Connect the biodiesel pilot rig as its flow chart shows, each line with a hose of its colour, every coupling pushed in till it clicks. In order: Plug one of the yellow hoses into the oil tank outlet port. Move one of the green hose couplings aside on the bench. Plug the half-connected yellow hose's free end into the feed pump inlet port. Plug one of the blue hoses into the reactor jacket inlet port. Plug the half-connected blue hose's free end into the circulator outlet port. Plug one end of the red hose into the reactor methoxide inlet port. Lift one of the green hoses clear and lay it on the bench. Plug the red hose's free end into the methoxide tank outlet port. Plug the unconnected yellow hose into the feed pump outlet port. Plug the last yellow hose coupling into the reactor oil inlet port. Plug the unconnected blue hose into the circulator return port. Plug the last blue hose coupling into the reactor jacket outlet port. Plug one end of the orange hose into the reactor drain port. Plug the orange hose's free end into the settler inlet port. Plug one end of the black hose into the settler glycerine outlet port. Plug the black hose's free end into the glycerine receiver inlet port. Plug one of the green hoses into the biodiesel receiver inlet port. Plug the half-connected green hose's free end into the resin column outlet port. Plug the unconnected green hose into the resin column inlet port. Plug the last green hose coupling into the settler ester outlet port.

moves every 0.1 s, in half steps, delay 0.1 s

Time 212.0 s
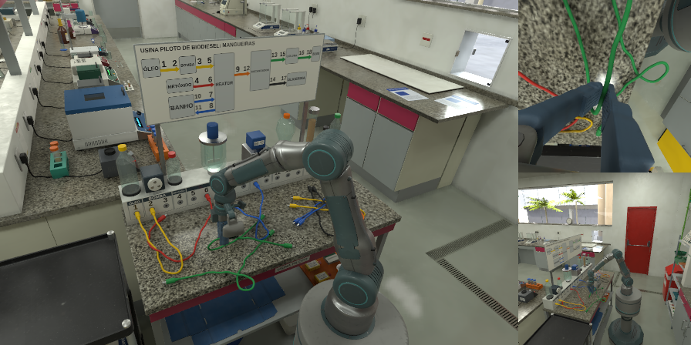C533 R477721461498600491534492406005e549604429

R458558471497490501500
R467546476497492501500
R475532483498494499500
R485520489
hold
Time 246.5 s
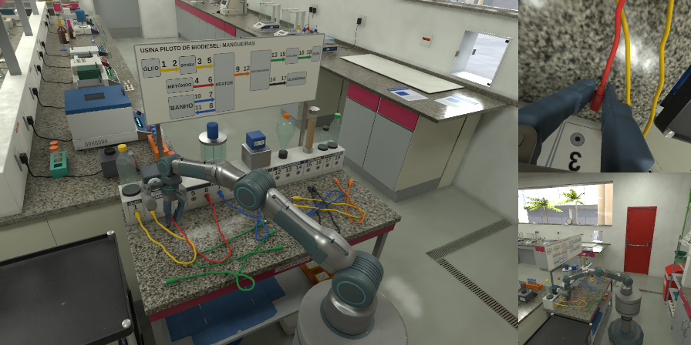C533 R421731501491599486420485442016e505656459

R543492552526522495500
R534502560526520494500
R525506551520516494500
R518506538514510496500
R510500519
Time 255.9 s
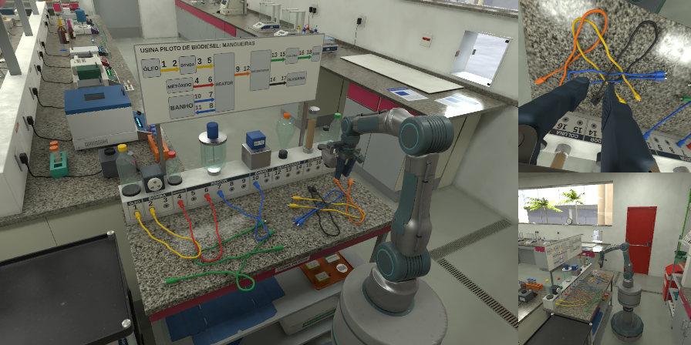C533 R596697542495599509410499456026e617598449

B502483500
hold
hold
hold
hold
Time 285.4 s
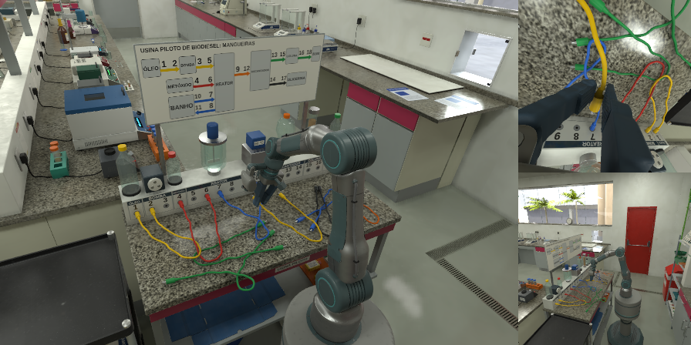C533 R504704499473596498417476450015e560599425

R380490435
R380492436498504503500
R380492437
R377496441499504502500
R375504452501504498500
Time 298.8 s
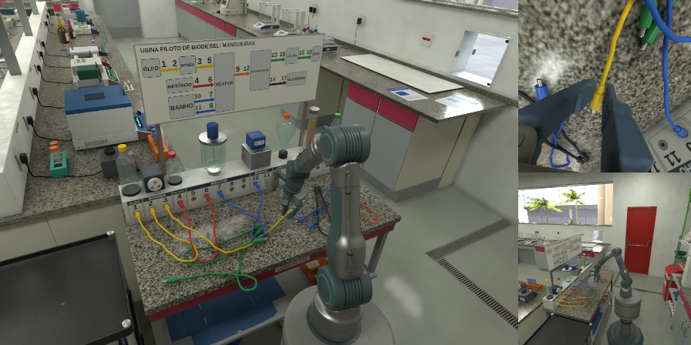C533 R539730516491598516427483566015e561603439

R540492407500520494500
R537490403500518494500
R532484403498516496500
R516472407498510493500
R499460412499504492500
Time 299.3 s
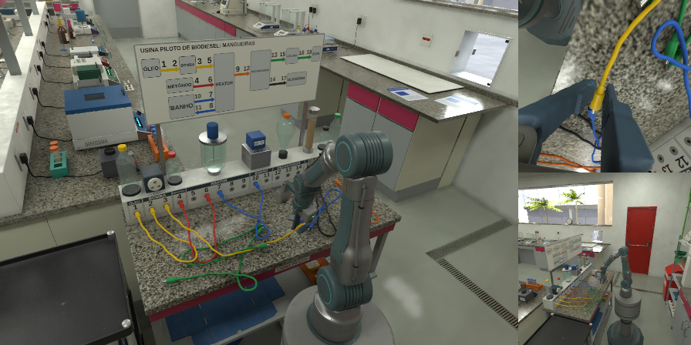C533 R548728492498598518438485577015e566597418

R474448424501494493500
R455436438501484493500
R436426449501476493500
R421418456504470493500
R411418460503464494500
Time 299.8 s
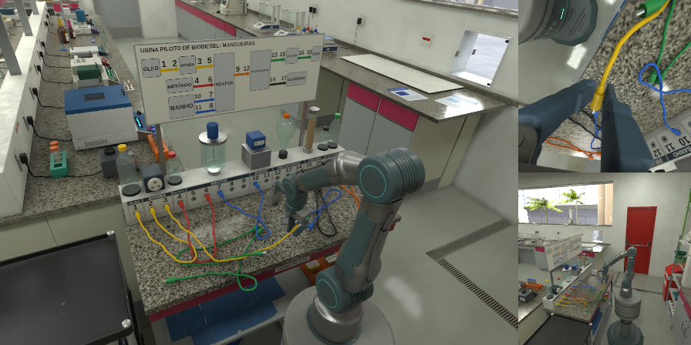C533 R538713475504598521429488569015e575597395

R401420463502460496500
R389432473499454496500
R379446483498448497500
R370466498495444499500
R366482510492440501500
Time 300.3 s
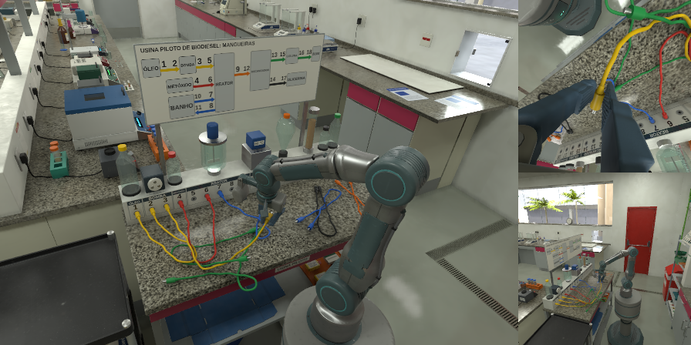C533 R511696468500597523407491536015e579597396

R367500523490440501500
R372512534490442500500
R380526547490448499500
R389534559490452498500
R400544570492460497500
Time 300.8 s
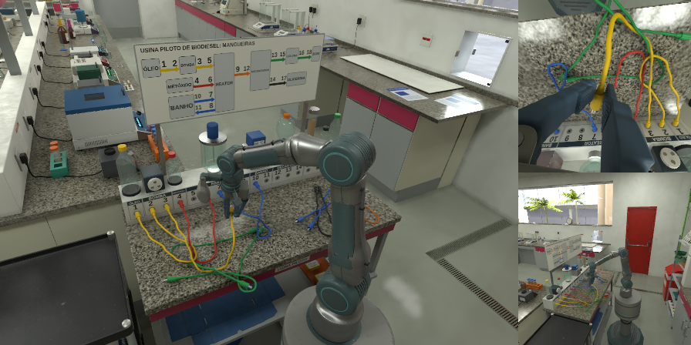C533 R480698477493599513401495489015e556598414

R412552579494468497500
R423560585495476497500
R431562589495480496500
R433564590497480497500
R436562590497482497500
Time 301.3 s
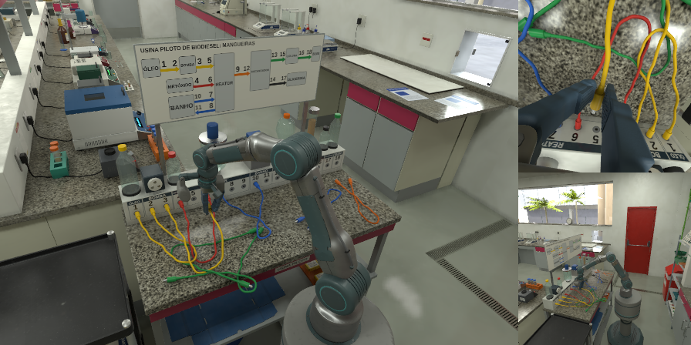C533 R458713498496600505406498465015e531610436

R443558583499486497500
R452552575499488497500
R463542562
R471536550500496500500
R481524538502498501500
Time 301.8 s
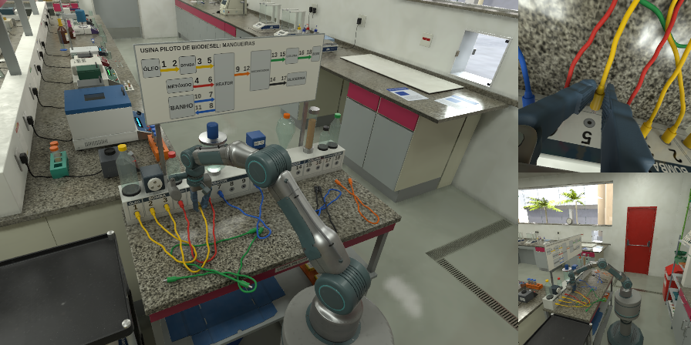C533 R446726517499600502410500456015e514630454

R489516526
R495506513
hold
hold
hold
hold
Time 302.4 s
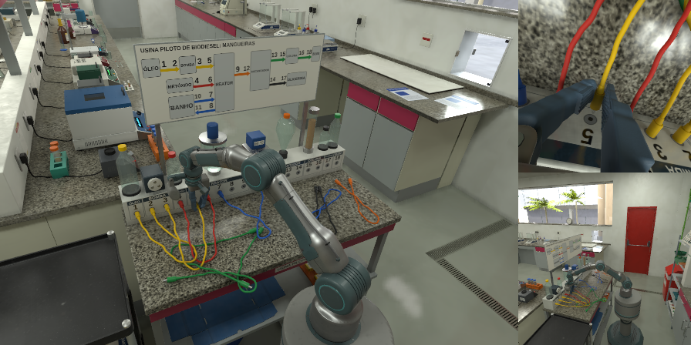C533 R443729522499600503410500455015e511636458

hold
R504496500
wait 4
R501496503502500501500
R498496508504500502500
R496496512504500502500
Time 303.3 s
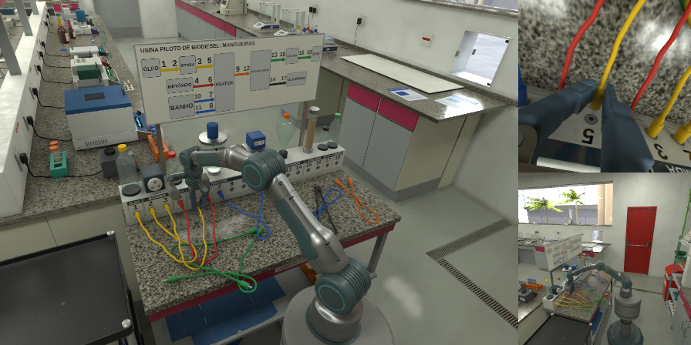C533 R443729522498600503410500455015e511636458

R495496513
R495496513
R495498513
R495496513
R495498515
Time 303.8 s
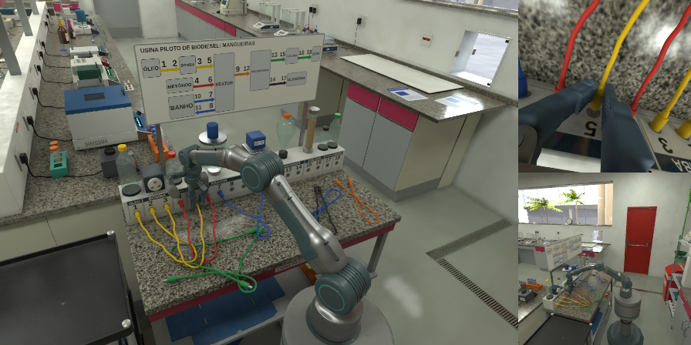C533 R441729526498600504410500456015e510639460

R494498517
R494498517
R494498517
R494498517
R499498506
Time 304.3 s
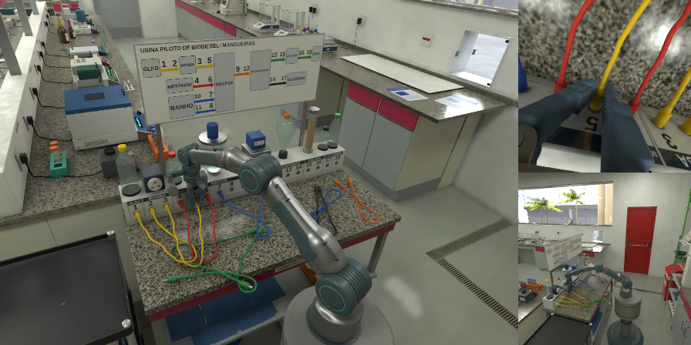C533 R440729528498600504410500456015e508643462

R501498503
hold
hold
R502498501502498501511
R503498499
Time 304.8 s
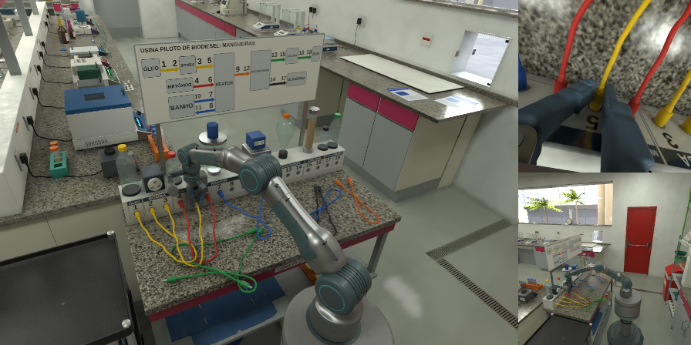C533 R440729528498600504410500456015e508643462

R501498498
R500496496
hold
hold
hold
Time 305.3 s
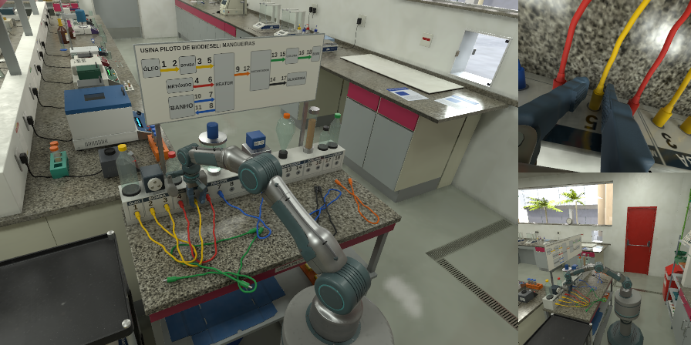C533 R440729528498600505411500455026e508642461

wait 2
R506478492
R512460486
R527448482499492502500
R544456484499484502500
R572470489498470504500
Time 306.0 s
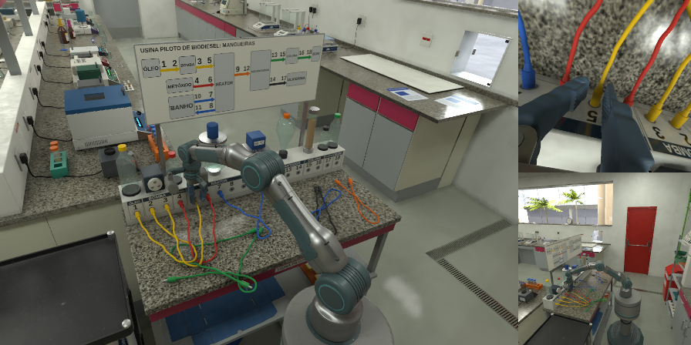C533 R442723525497600505412500453026e511637459

R596484491498460503500
R617494494498450503500
R626498495496446505500
R630500495494444503500
R631498497494444502500
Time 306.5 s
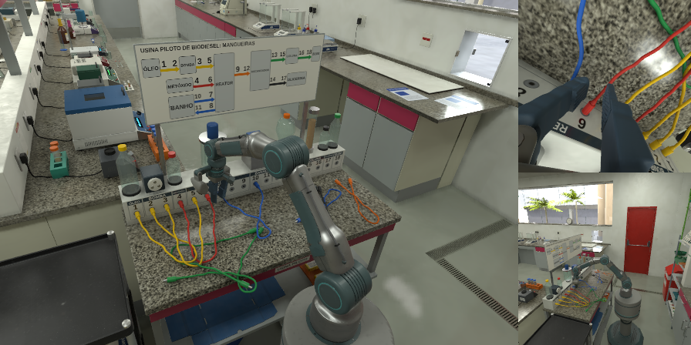C533 R466720524492600501435496424026e528621455

R630498495496444501500
R631500494494444501500
R632500494494442500500
R632500495494442500500
R631500495494444499500
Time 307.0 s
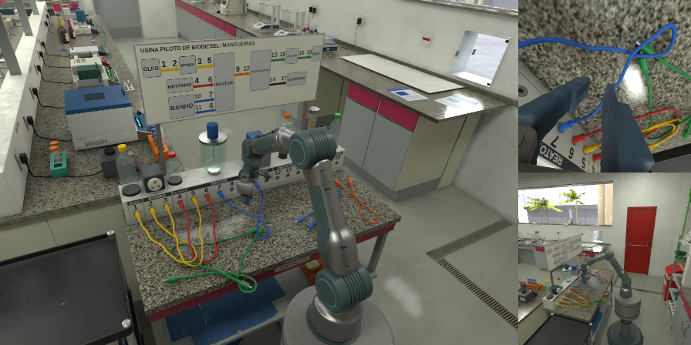C533 R500720523490599492480491402026e545613453

R630500496494444499500
R630502495494444498500
R627502496494444497500
R618504495495450497500
R604504498496456494500
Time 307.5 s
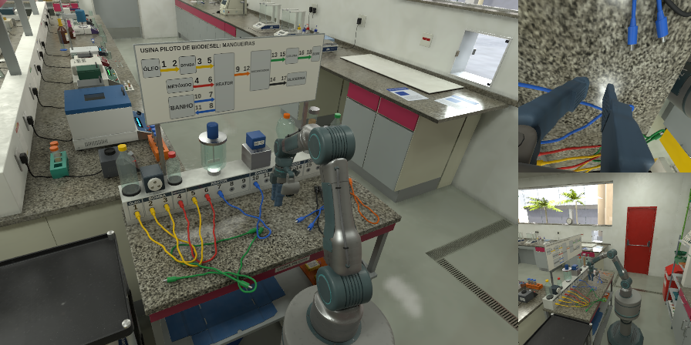C533 R533721522495599484530486405026e557610453

R586506497496464494500
R569506497496470495500
R549504496498478496500
R534502499499484497500
R516500499
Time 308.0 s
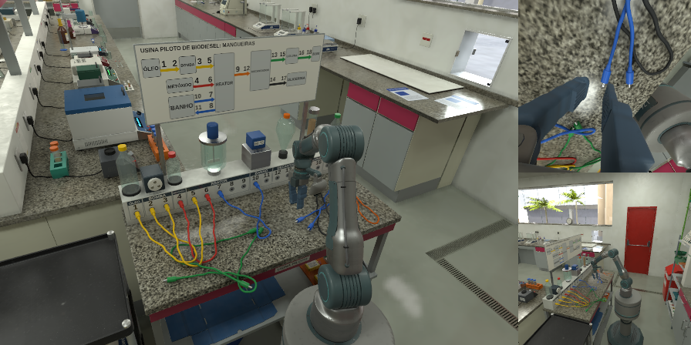C533 R554723521502598480557482419026e563610454

hold
hold
hold
hold
hold
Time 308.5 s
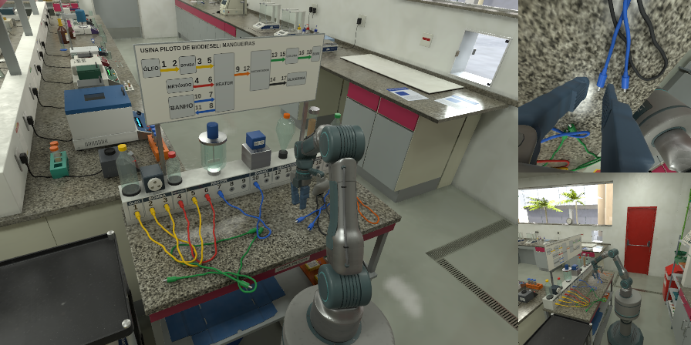C533 R556724521504598480559482421026e564610454

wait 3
R507516490
R517534485
R521548483
R518550486
R510548490
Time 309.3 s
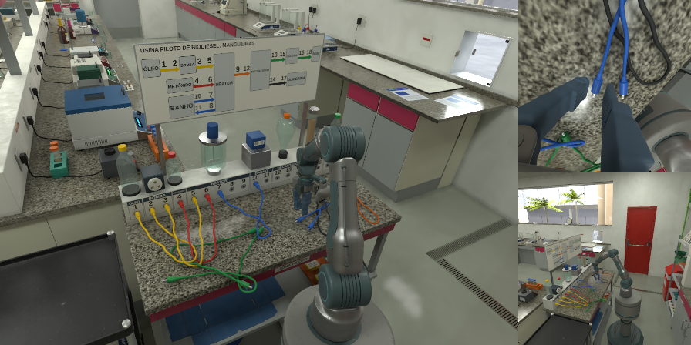C533 R559731519504598480559482421026e565611456

R504542495
R500530497
R500520497
R500510497
hold
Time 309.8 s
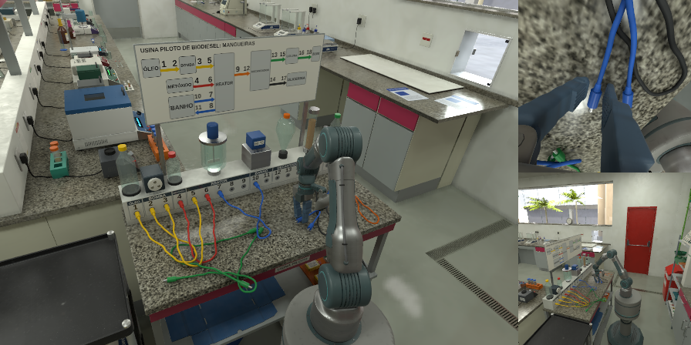C533 R560740518504598480559482421026e565614460

hold
R500500497498500499474
hold
hold
hold
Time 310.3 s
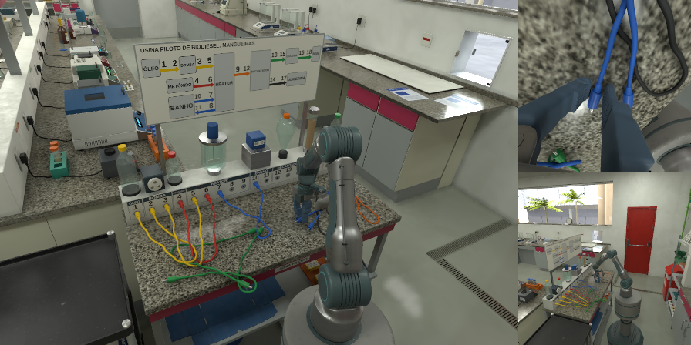C533 R560740518504598480559482421017e564614461

hold
hold
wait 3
R501480498
R498458499502502501500
R495434504502508501500
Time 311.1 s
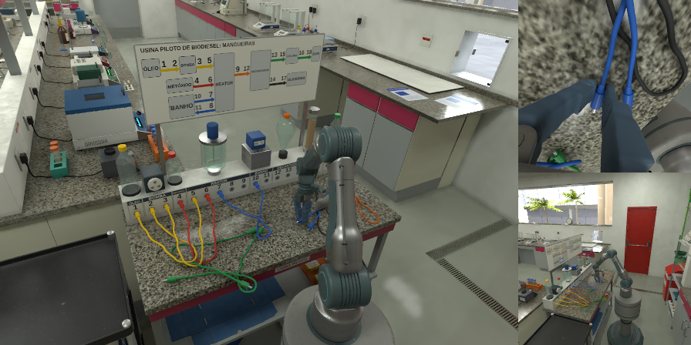C533 R560740518504598480559481421016e564614460

R488426509502518501500
R480430520502530501500
R471444529503542502500
R463460536505554503500
R458472542507562503500
